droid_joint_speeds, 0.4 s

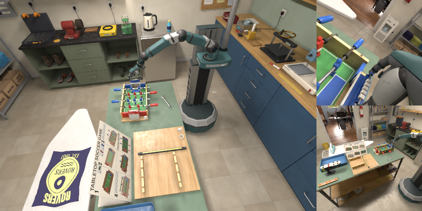R joints 81 58 60 24 13, 197 -746 114, 14 0 -99, -3 -100 0, 55, tips 15 -1 125, 15 94 126, 7 45 63. Torso joints 680. Base. Camera 1424 -582 1053, -68 2 -74, 8 100 -4

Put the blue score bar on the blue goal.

[0.00, 0.01, -0.01, -0.01, 0.00, 0.40, 0.001, -0.028, -0.002, 0.001, 0.028, -0.002, 0.000, 0.000, 0.000, 0.000, 0.000, 0.000, 0.000]
